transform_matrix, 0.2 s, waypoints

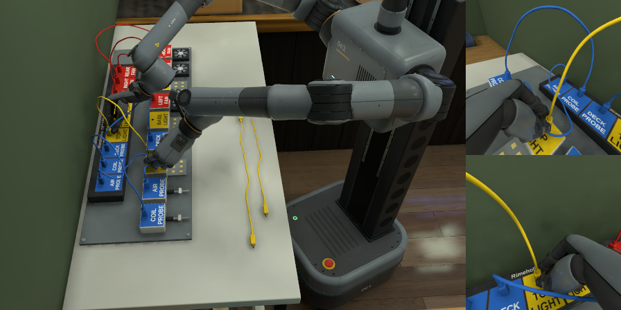R 744 -280 58, 50 34 -80, 47 -88 -8, 0, tips 16 41 123, 25 60 127, 6 41 120, -14 43 56. L 683 -114 62, 35 -53 -77, -74 -66 11, 0, tips 15 -40 123, 25 -60 127, 6 -42 121, -14 -43 56. Base. Camera 896 770 1040, -31 -60 -74, -89 46 0
right matrix: 0.726 0.473 0.499 0.744 0.336 -0.877 0.343 -0.280 0.600 -0.081 -0.796 0.058; gripper: 0.000; thumb: 0.016 0.041 0.123; index: 0.025 0.060 0.127; middle: 0.006 0.041 0.120; ring: -0.014 0.043 0.056
left matrix: 0.572 -0.740 0.354 0.683 -0.533 -0.663 -0.526 -0.114 0.624 0.112 -0.773 0.062; gripper: 0.000; thumb: 0.015 -0.040 0.123; index: 0.025 -0.060 0.127; middle: 0.006 -0.042 0.121; ring: -0.014 -0.043 0.056
base: 0.000 0.000 0.000

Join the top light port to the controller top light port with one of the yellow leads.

right matrix: 0.769 0.362 0.528 0.746 0.247 -0.929 0.277 -0.280 0.590 -0.083 -0.803 0.046; thumb: 0.026 0.088 0.090; index: 0.022 0.021 0.108; middle: 0.006 0.026 0.109
left matrix: 0.575 -0.741 0.347 0.684 -0.536 -0.662 -0.524 -0.115 0.618 0.115 -0.777 0.056; thumb: 0.026 -0.089 0.089; index: 0.022 -0.021 0.108; middle: 0.006 -0.027 0.109
